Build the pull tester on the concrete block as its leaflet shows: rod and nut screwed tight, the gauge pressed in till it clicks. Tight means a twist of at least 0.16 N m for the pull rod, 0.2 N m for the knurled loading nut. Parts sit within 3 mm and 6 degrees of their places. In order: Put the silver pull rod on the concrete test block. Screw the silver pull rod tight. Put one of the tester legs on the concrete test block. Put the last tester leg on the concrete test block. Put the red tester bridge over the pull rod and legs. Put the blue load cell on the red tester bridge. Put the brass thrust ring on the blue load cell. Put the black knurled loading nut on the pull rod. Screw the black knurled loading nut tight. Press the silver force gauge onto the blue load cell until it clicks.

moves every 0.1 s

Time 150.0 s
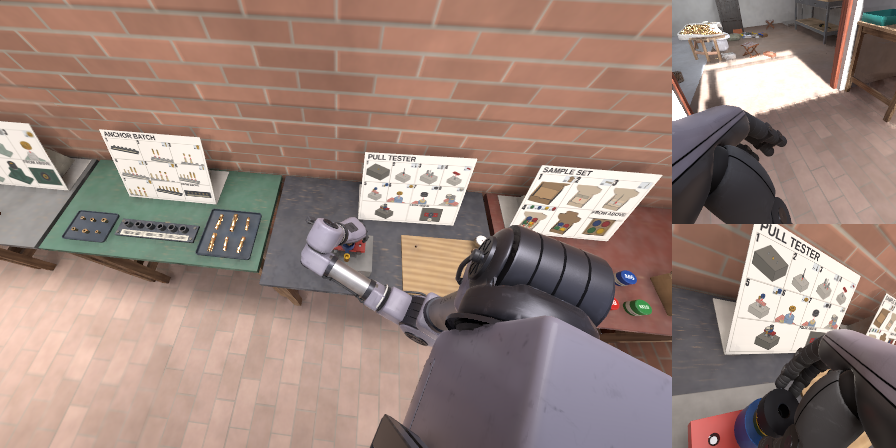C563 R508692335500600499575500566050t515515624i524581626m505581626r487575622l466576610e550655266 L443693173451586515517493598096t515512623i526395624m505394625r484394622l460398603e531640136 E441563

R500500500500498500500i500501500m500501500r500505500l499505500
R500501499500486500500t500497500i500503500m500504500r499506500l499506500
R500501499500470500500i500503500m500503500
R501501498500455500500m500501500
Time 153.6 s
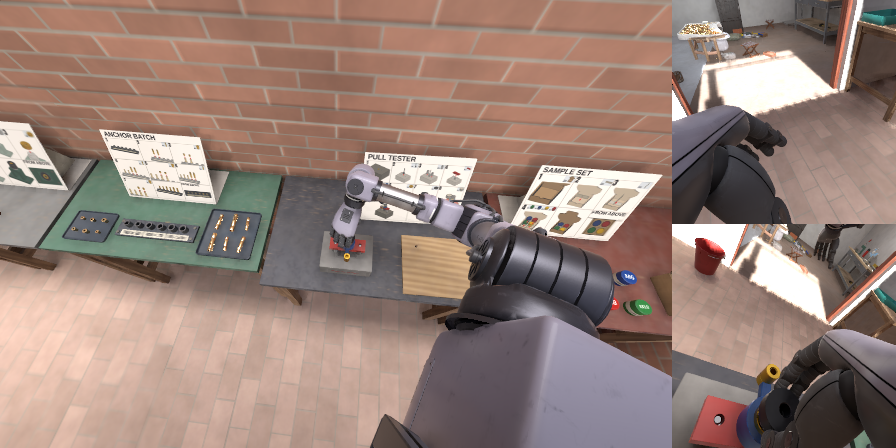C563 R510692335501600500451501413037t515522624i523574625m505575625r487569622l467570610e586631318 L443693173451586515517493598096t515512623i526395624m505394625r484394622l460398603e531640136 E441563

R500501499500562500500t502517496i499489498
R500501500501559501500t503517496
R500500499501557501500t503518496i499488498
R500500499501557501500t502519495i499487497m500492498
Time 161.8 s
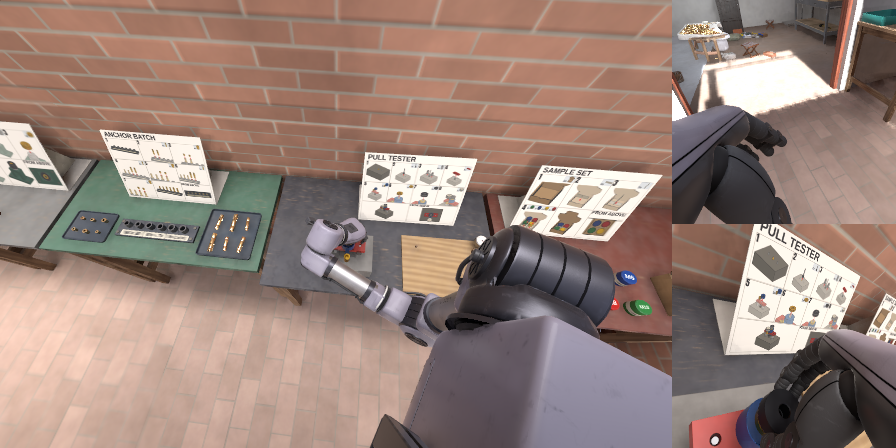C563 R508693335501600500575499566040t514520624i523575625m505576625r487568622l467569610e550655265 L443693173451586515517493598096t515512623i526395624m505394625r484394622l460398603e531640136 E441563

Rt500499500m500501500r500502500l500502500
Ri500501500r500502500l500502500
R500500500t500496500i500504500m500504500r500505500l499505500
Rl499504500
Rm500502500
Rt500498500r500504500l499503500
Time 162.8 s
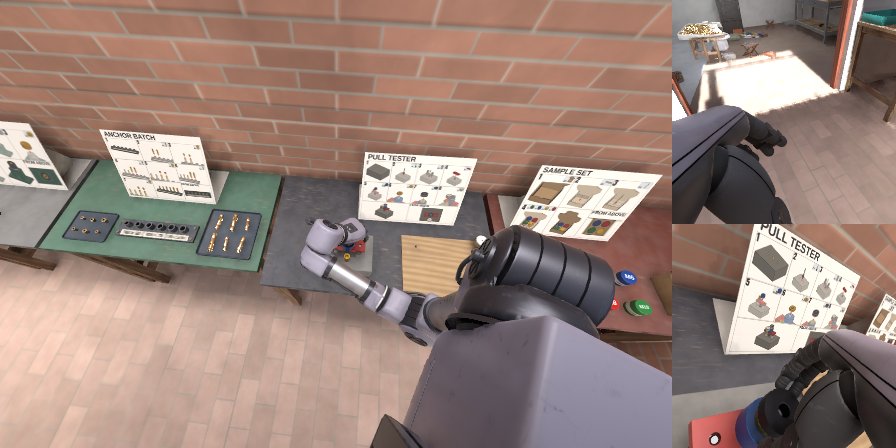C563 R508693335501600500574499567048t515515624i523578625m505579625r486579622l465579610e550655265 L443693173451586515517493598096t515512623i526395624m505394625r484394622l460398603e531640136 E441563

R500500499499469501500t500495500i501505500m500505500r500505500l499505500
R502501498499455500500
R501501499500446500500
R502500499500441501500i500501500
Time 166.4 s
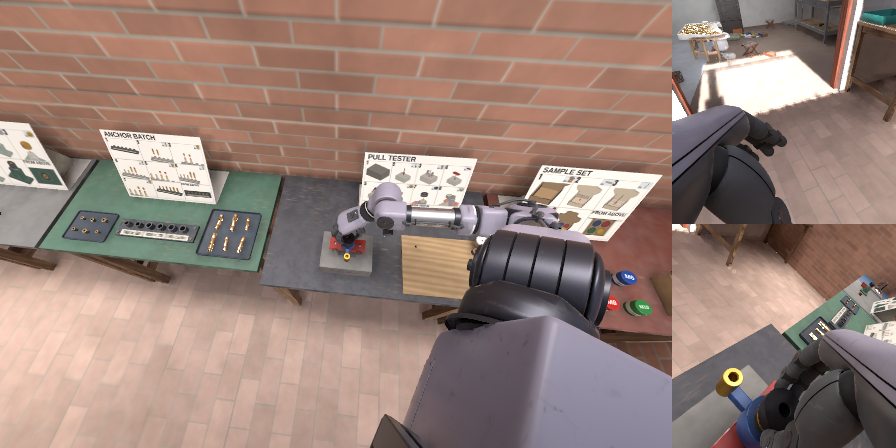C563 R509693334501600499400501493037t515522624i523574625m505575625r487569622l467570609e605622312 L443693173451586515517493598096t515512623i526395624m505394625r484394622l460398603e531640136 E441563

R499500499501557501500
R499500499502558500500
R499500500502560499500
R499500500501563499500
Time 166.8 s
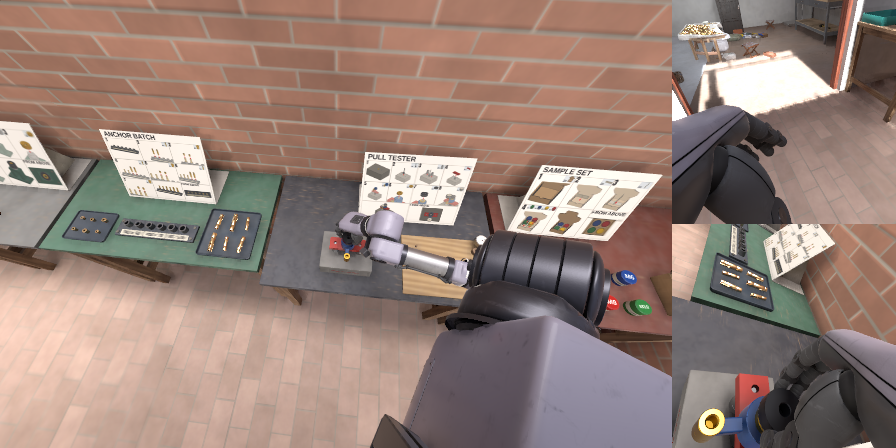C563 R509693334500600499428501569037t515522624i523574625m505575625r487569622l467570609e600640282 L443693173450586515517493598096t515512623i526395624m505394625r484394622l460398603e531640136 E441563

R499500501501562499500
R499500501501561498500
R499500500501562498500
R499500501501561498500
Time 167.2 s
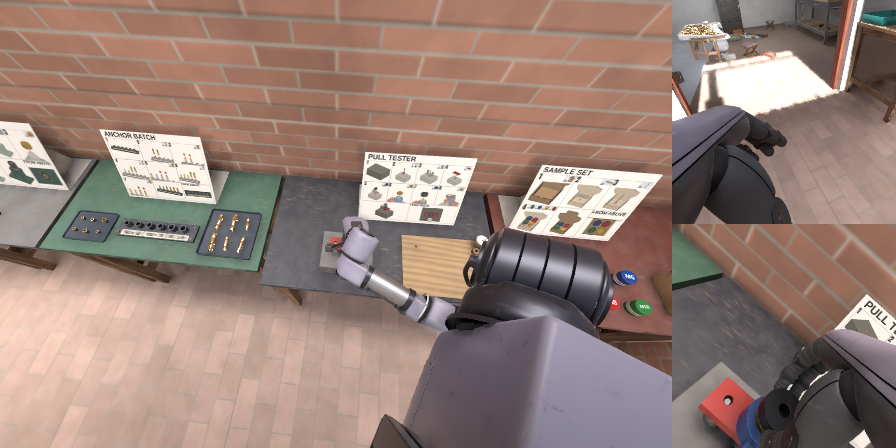C563 R508693334499600499506501600037t515522624i523573625m505575625r487569622l467570609e574652260 L443693173450586515517493598096t515512623i526395624m505394625r484394622l460398603e531640136 E441563

R499500501501561498500
R500500501500556498500
R500500500500547498500t501517496i499491498
R500500500500530498500t501508498i500495499m500497499
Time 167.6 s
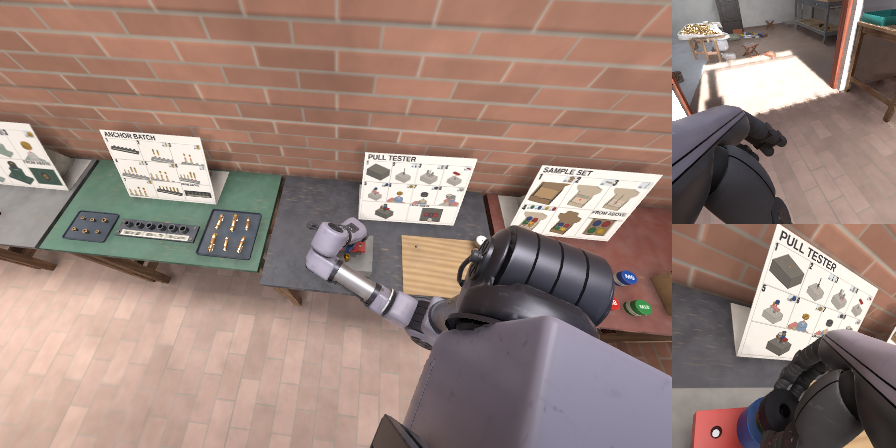C563 R508693335500600500570500571037t515522624i523573625m505575625r487569622l467570609e554655263 L443693173450586515517493598096t515512623i526395624m505394625r484394622l460398603e531640136 E441563

R500500500500515499500t501500500i500500501m500499500
Rt501499500i500501500m500501500r500501500l500501500
Rt501499500
Ri500501500m500501500r500502500l500502500
Rt500499500i500501500m500501500r500502500l499502500
Rt500496500i500504500m500504500r500504500l499504500
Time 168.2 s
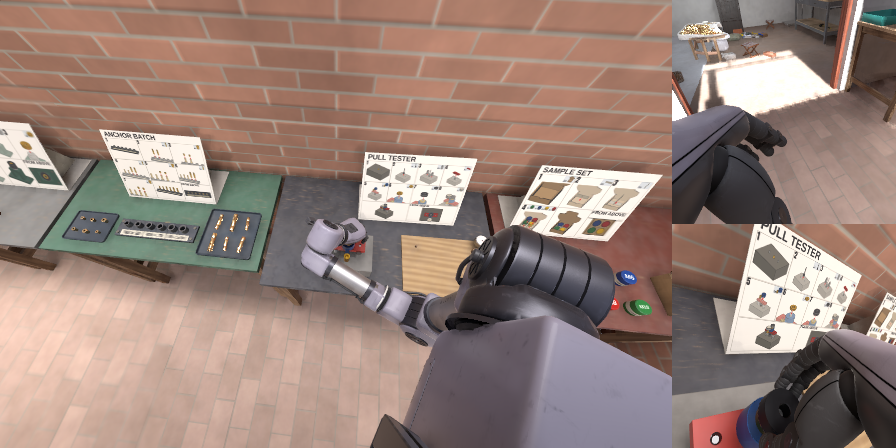C563 R508693335500600500575500566042t515519624i523576626m505577625r487571622l467572609e551655265 L443693173451586515517493598096t515512623i526395624m505394625r484394622l460398603e531640136 E441563

Rm500503500
Rt500496500i500502500r500504500l499504500
Rt500498500m500499500r499506500l499505500
Rr500504500
hold
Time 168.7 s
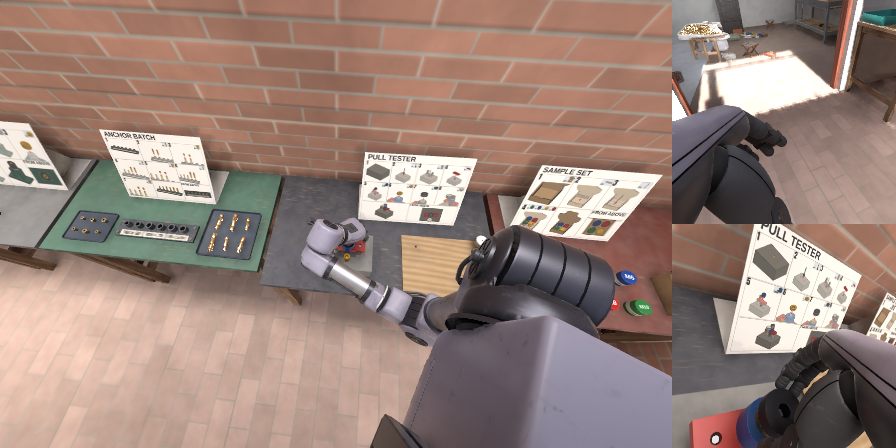C563 R508693335500600500575500566048t515515624i523579626m505579625r486578622l465578609e550655265 L443693173451586515517493598096t515512623i526395624m505394625r484394622l460398603e531640136 E441563

hold
R500500499500485500500t500498500i500502500m500502500r500502500l500502500
R500500499500469500500t500495500i500505500m500505500r500505500l499504500
R502501498499454500500l499504500
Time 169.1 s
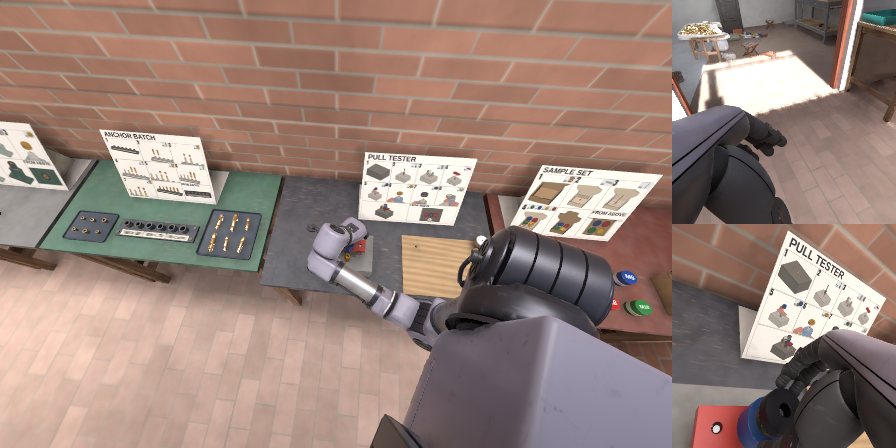C563 R508693335500600500560500580052t515513624i524580626m505580625r486580622l465580609e555655262 L443693173451586515517493598096t515512623i526395624m505394625r484394622l460398603e531640136 E441563

R502500499499445500500l499503500
R502500499500439500500
R502500499500439501500
R501499499500439502500
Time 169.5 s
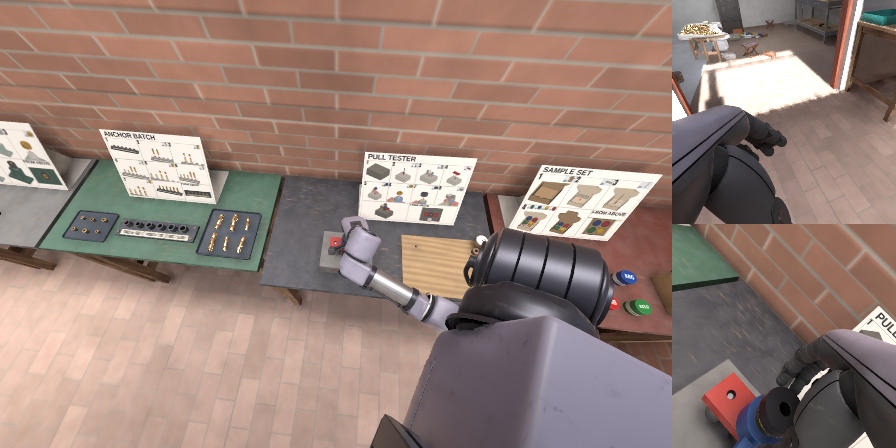C563 R509693334502600499484501599058t515510624i524583626m505583625r486583622l464584609e576651260 L443693173451586515517493598096t515512623i526395624m505394625r484394622l460398603e531640136 E441563

R501499500500438502500
R502499500500439501500
R502499500499439501500
R501499500499439501500
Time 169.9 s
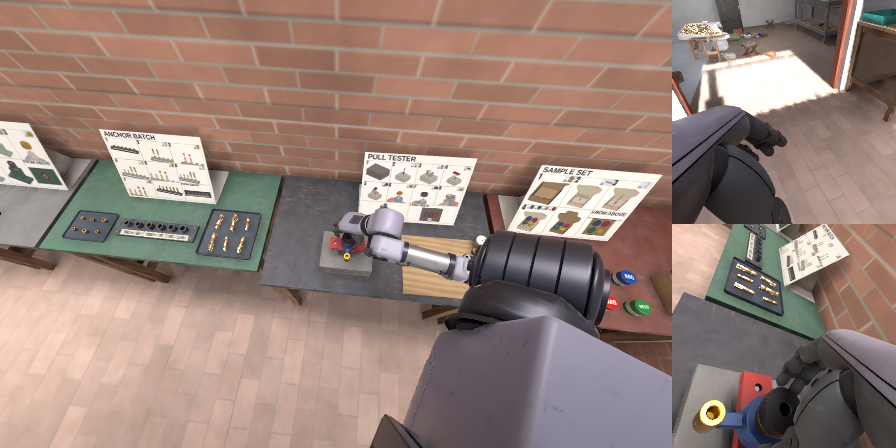C563 R509693334502600500409501542058t515510624i524583626m505583625r486583622l464584609e601638285 L443693173451586515517493598096t515512623i526395624m505394625r484394622l460398603e531639136 E441563

R501499501498440501500
R501500501498442501500
R501499502498442501500
R500499502498442501500
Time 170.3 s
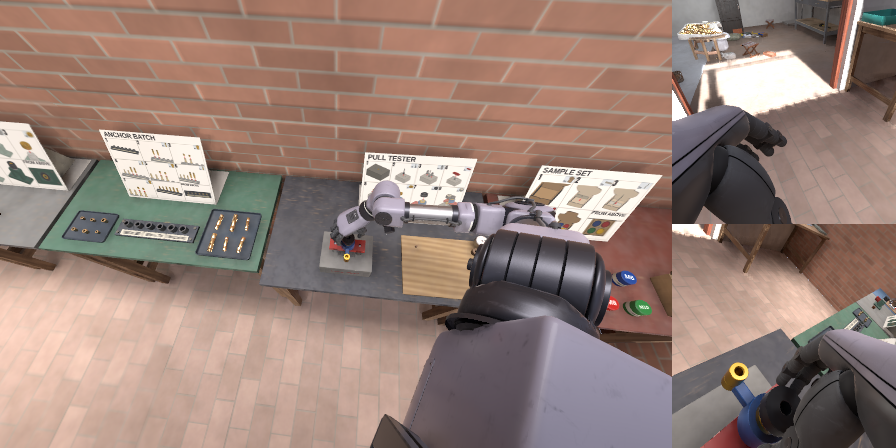C563 R510693335501600501407501462058t515510624i524583626m505583625r486583622l464584609e603622313 L443693174451586515517493598096t515512623i526395624m505394625r484394622l460398603e531640136 E441563

R500499501498439501500t500502500i500499500m500499500r500499500l500499500
R499498500498438501500t500505500i500496500m500495500r500496500l501495500
R499498501499439500500i500495500
R498499500499446499500t500504500i500499500m500499500
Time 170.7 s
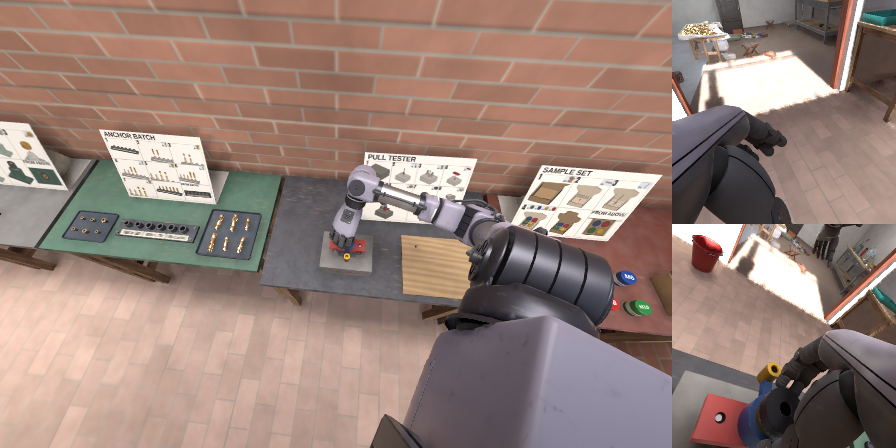C563 R510693335499600501468500405050t515514624i523579626m505579625r486580622l465579609e584633317 L443693173450586515517493598096t515512623i526395624m505394625r484394622l460398603e531640136 E441563

R498500500499457499500t501513499i500494499m500497499r500495500l501496500
R500499500499473499500t500501500i500497500m500497500r500497500l501498500
Rt500502500i500495500m500495500r500495500l501495500
Rt499497500i500496500m500496500r500495500l501495500
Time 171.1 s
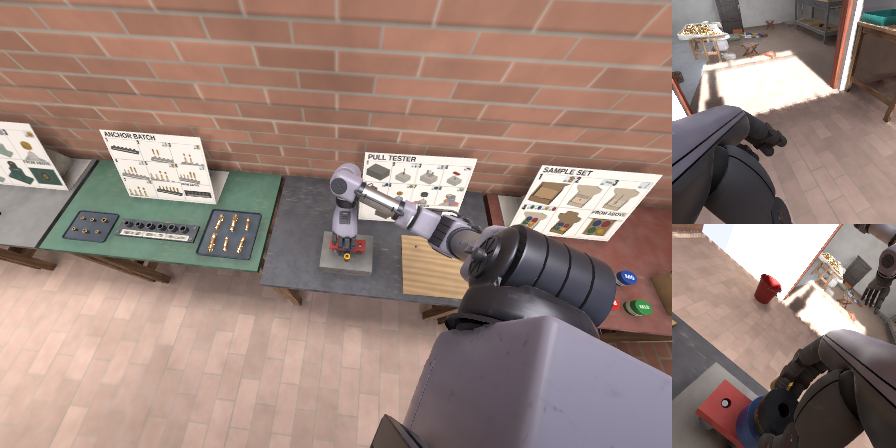C563 R509693335500600499499499400042t515519624i523576625m505576625r487575622l466575609e570640313 L443693173451586515517493598096t515512623i526395624m505394625r484394622l460398603e531640136 E441563

Ri500495500m500495500
Rt501511498i500495499m500497499r500496500l501497500
Rt502528493i499487497m500494498
R500500501t504541485i498480494m500490496
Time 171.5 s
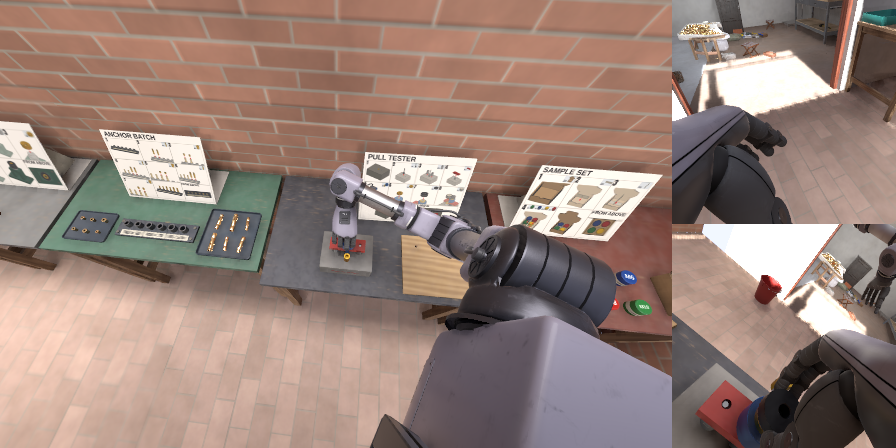C563 R509693335500600500499500400037t515522624i523573625m505575625r487570622l467571609e570640313 L443693173451586515517493598096t515512623i526395624m505394625r484394622l460398603e531640136 E441563

Rt504537486m500489496
R500500499500511500500t504535487i498478494m500486496r500498500l500498500
R500500499500526500500t503526492i499482496m500488497
R500501499501542500500t502520495i499487497m500490498
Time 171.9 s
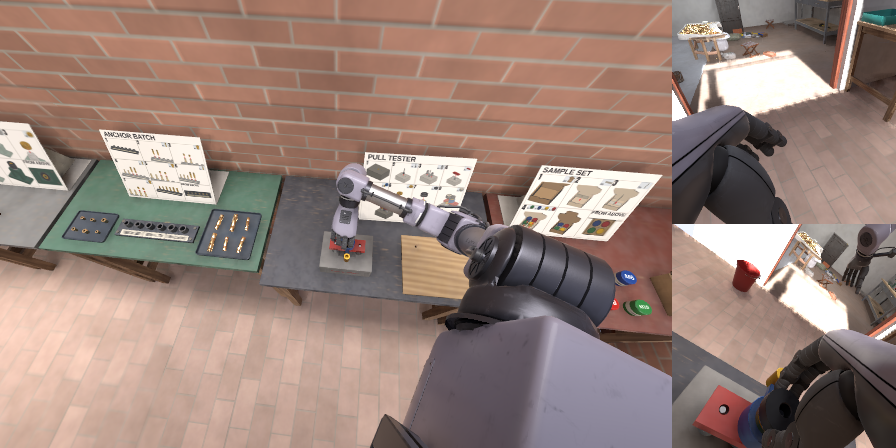C563 R510693335501600500476500403036t514523624i523573625m505575625r487569622l467569609e575638315 L443693173451586515517493598096t515512623i526395624m505394625r484394622l460398603e531640136 E441563

R500501499501553500500t503516496i499489498m500493499
R500501499500560500500t503516497i499490498m500492499
R500501499500561501500i499489498
R500501499501560501500
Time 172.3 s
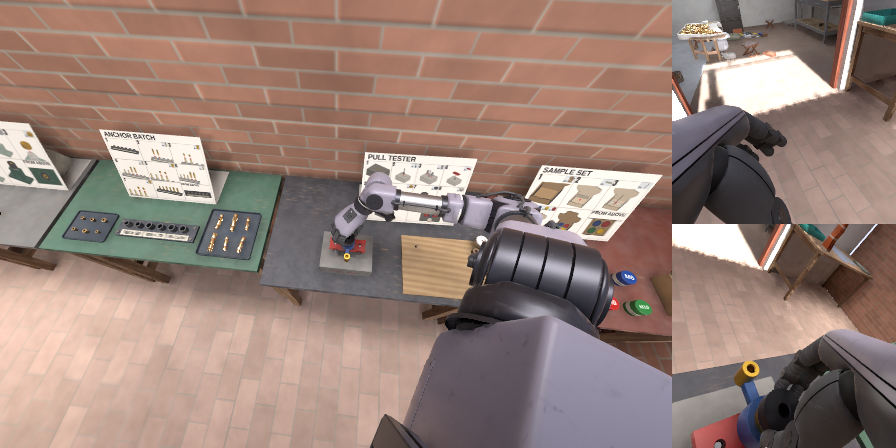C563 R509693334502600499412501452037t515522624i523573625m505575625r487568622l467569609e598624318 L443693173451586515517493598096t515512623i526395624m505394625r484394622l460398603e531640136 E441563

R500501499501559501500t501516496
R500501499501559501500
R499501499501558501500
R499501499502560500500m500493498
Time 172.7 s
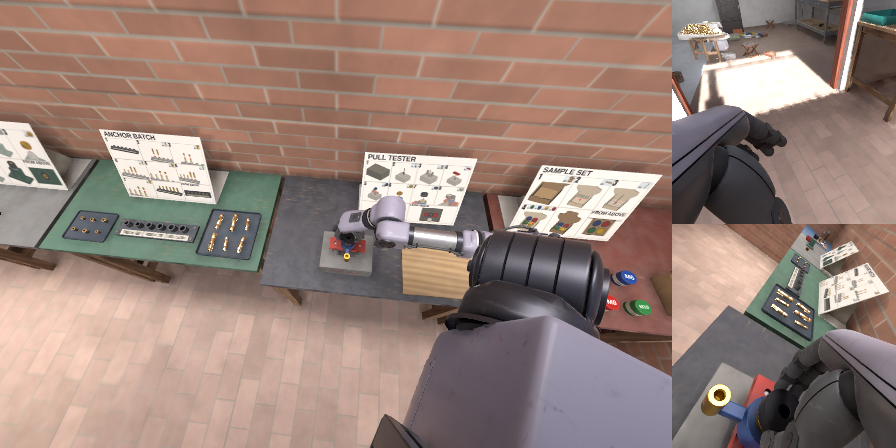C563 R509693334500600498405501532037t514522624i523573625m505575625r487568622l467569609e606630299 L443693173451586515517493598096t515512623i526395624m505394625r484394622l460398603e531640136 E441563

R499501500502560499500t502517496
R499501500501561499500t502518496
R500501501501561499500i499489498
R500501501501561498500t503519495m500492498
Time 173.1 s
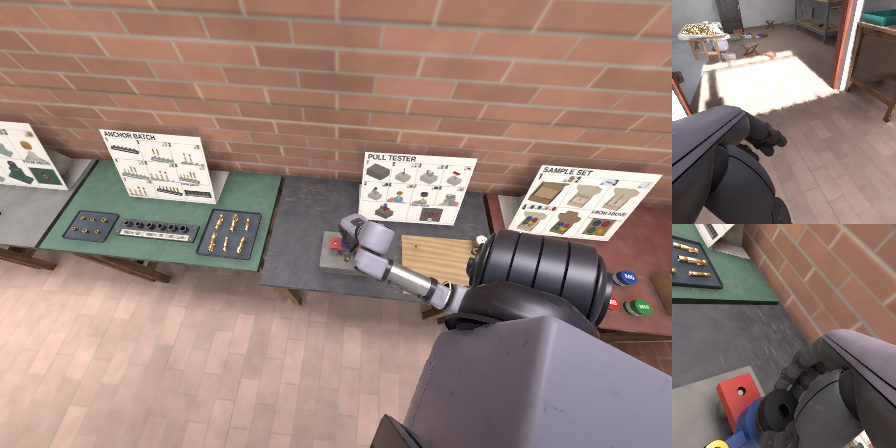C563 R509693334499600498453501588037t515522624i523573625m505574625r487568622l467569609e588647268 L443693173450586515517493598096t515512623i526395624m505394625r484394622l460398603e531640136 E441563

R499501500501562498500
R500501500501562498500
R500501500501561498500
R500501501500556498500
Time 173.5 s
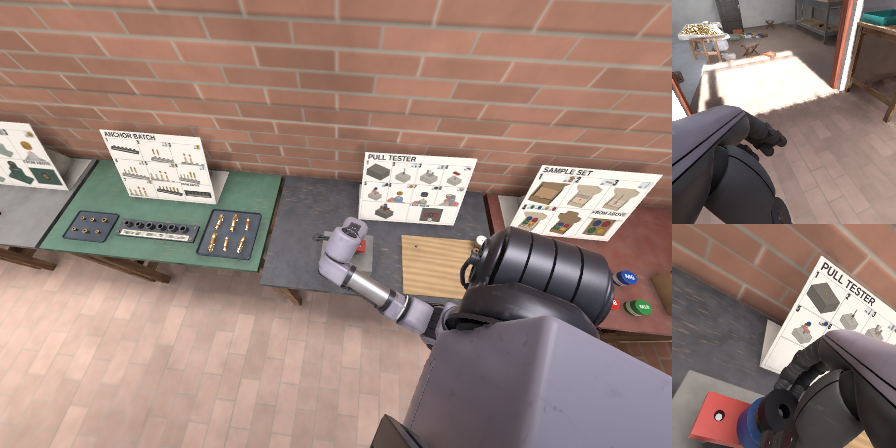C563 R508693335499600500546501589037t515522624i523573625m505574625r487568622l467569609e562654259 L443693173450586515517493598096t515512623i526395624m505394625r484394622l460398603e531640136 E441563

R500500500500547498500t501518496m500493499
R500500500500532499500t501509498i500495499m500497499
R500500500500515499500t501500500i500501500m500499500
Rt501499500m500500499r500501500l500501500
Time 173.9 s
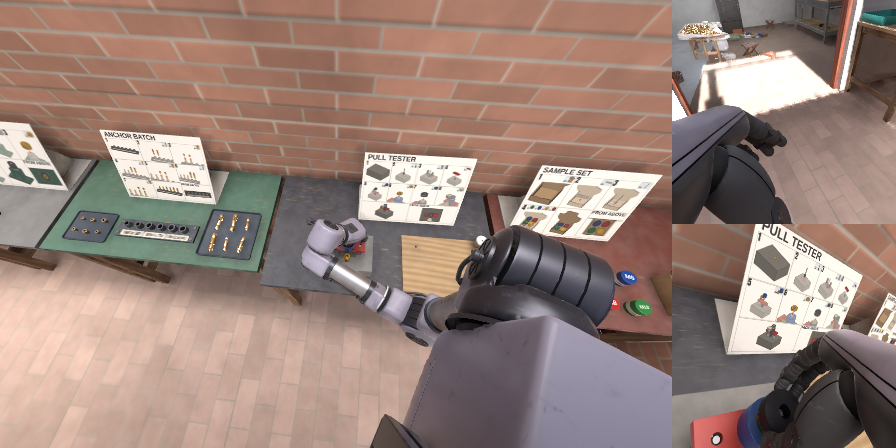C563 R508693335500600500575500566039t515520624i523574625m505575625r487568622l467569609e551655265 L443693173451586515517493598096t515512623i526395624m505394625r484394622l460398603e531640136 E441563

Rt501499500i500501500
Rm500501500r500502500l500502500
Rt500499500i500501500m500502500r500502500l499502500
Rt500496500i500504500m500504500r500504500l499504500
hold
Ri500502500m500501500r500504500l499504500
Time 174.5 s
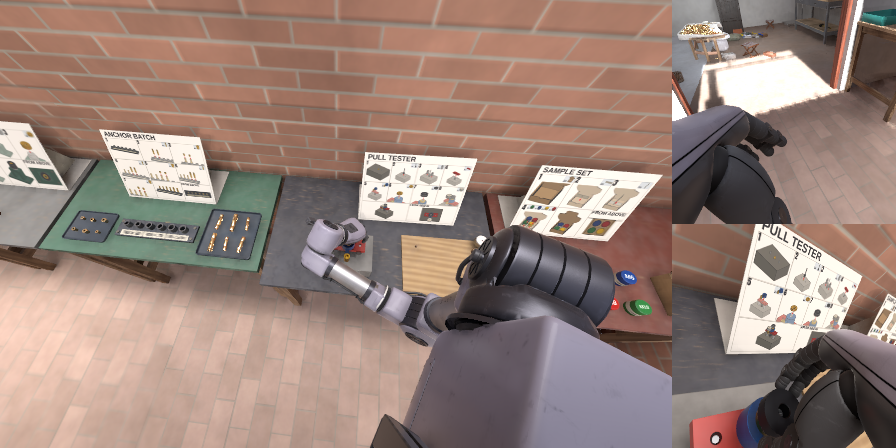C563 R508693335500600500575500567046t515517624i523578625m505579625r487573622l466573609e551655265 L443693173451586515517493598096t515512623i526395624m505394625r484394622l460398603e531640136 E441563

Rm500499500r499506500l499506500
hold
hold
R500500499500486500500t500498500i500502500m500502500r500503500l500502500
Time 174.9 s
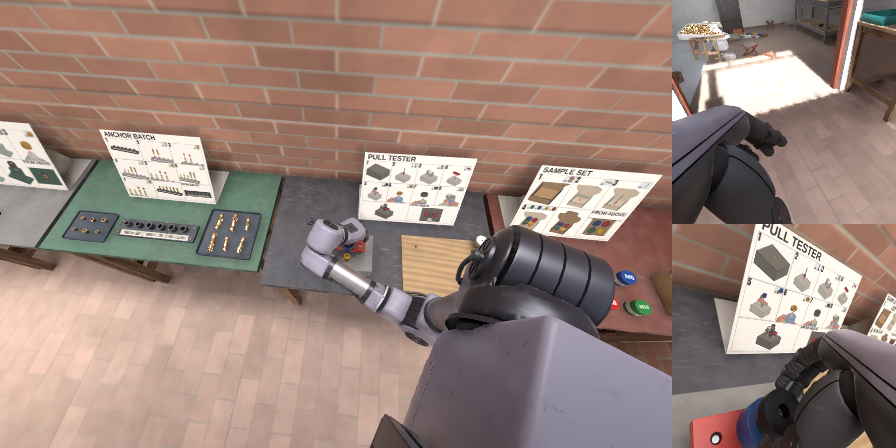C563 R508693335500600500574500567047t515516624i523578625m505578625r486578622l465579609e551655265 L443693173451586515517493598096t515512623i526395624m505394625r484394622l460398603e531640136 E441563

R500501499499470500500t500494500i500505500m500505500r500505500l499505500
R502501498499454500500
R502500499500445500500
R502500499500440501500
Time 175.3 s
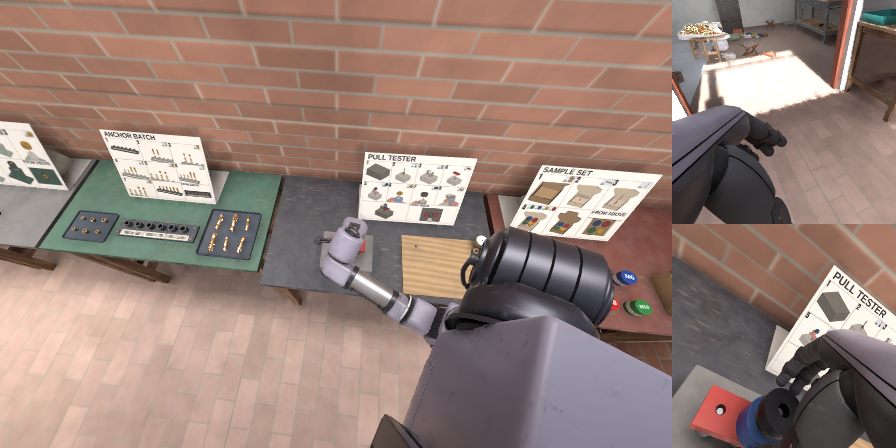C563 R508693335501600499526501597057t515510624i524583625m505583625r486583622l464584609e564654259 L443693173451586515517493598096t515512623i526395624m505394625r484394622l460398603e531640136 E441563

R501500499500439501500
R501499500500439501500
R502499500500438501500
R502499500499438502500
